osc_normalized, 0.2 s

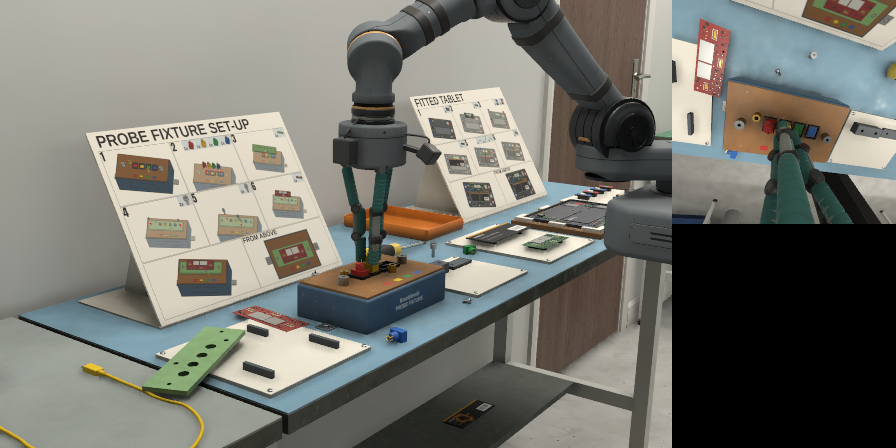R 400 456 85, 0 0 -100, 83 -56 0, 12. Base. Camera -339 1499 429, 59 -77 -23, -79 -61 1

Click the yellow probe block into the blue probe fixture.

[0.004, -0.005, -0.015, 0.000, 0.000, 0.000, 0.85, 0.000, 0.000, 0.000]
